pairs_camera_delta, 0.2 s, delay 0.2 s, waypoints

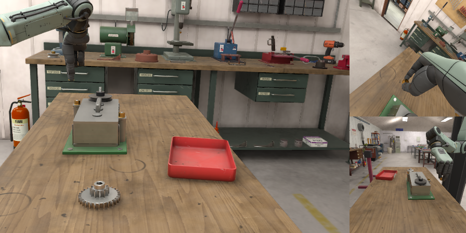R -364 -145 1239, -6 96 26, -31 -27 91, 2, tips 19 40 148, 21 70 151, 8 54 75, -13 52 67. Base. Camera 364, 6 -96 -26

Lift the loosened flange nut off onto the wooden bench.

position x=-42 y=+23 z=+28 rotation rx=-0.9 ry=+16.0 rz=+4.2 grip=-1 thumb thumb_x=+1 thumb_y=+11 thumb_z=-3 index index_x=+2 index_y=-12 index_z=-5 ring ring_x=+0 ring_y=-1 ring_z=+0 | base forward=+0 left=+0 turn_left=+0.0
